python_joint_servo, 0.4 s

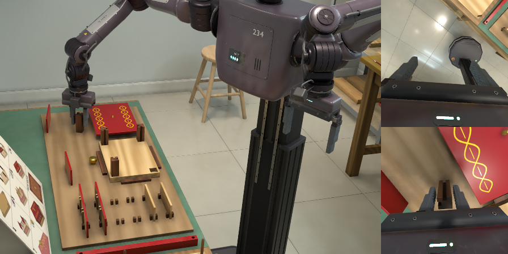R joints 77 91 -116 82 -52 5 52, 302 -595 52, 0 0 -100, -52 86 0, 35. L joints 6 136 6 122 -72 44 129, 360 362 425, 0 0 -100, 0 -100 0, 110. Torso joints 841. Base. Camera 1466 938 1103, -67 -57 -48, -67 74 6
right.servo_j([1.352, 1.583, -2.019, 1.431, -0.908, 0.091, 0.905])
right.gripper.move(0.035)
left.servo_j([0.109, 2.368, 0.097, 2.125, -1.251, 0.773, 2.250])
left.gripper.move(0.110)
torso.move(0.841)
base.move(0.000, 0.000, 0.000)

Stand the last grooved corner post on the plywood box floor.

right.servo_j([1.352, 1.583, -2.018, 1.431, -0.910, 0.091, 0.905])
right.gripper.move(0.000)
